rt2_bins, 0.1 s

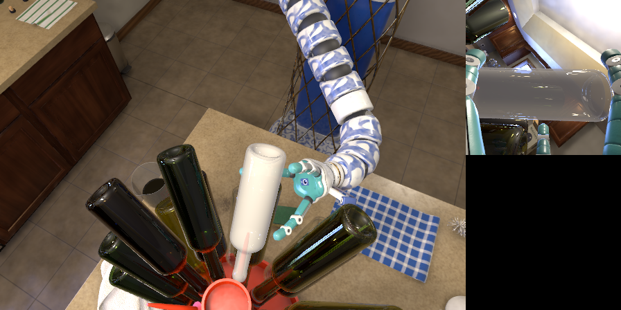R 991 106 531, 74 -50 44, -67 -53 53, 142, tips 0 -82 147, 71 41 147, -71 41 147. Camera 1244 185 1102, -44 -27 -86, -47 88 -4

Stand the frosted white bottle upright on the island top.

0 131 125 130 128 128 128 0 128 128 128 128 128 128 128 128 128
